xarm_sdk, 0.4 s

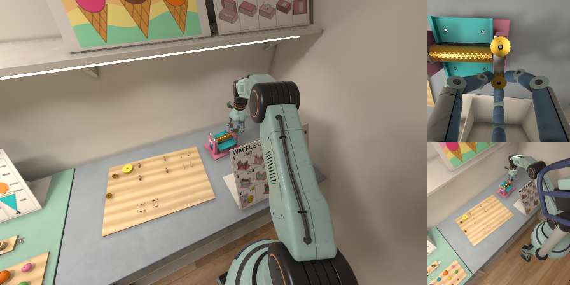R 613 -217 141, 0 0 -100, -39 -92 0, 21, tips 0 -18 146, 16 9 146, -16 9 146. Base. Camera 41 178 754, 63 -28 -72, -40 -91 0
arm.set_servo_cartesian([613.1, -217.4, 141.4, 179.7, 0.0, -22.7])
arm.set_gripper_position(123)
arm.move_thumb(0.0, -18.1, 145.9)
arm.move_index(16.3, 8.9, 145.8)
arm.move_middle(-16.0, 9.0, 145.6)
base.move(0.0, 0.0, 0.0)

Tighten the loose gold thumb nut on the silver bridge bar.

arm.set_servo_cartesian([613.2, -217.5, 141.3, 179.9, -0.3, -71.6])
arm.set_gripper_position(33)
arm.move_thumb(0.0, -8.1, 141.9)
arm.move_index(4.0, 2.2, 139.8)
arm.move_middle(-4.9, 2.3, 139.7)
